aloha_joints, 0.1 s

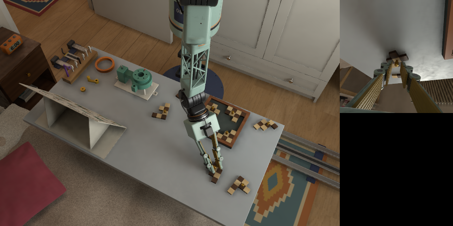R joints -25 70 110 -33 -38 0, 749 463 41, 33 53 -78, -85 53 0, 27. Torso joints 346. Camera 1377 594 1350, -49 -28 -83, -47 88 -1
[-0.438, 1.218, 1.921, -0.576, -0.667, 0.006, 0.15, 0.346]

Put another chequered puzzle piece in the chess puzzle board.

[-0.438, 1.218, 1.923, -0.575, -0.669, 0.005, 0.00, 0.346]
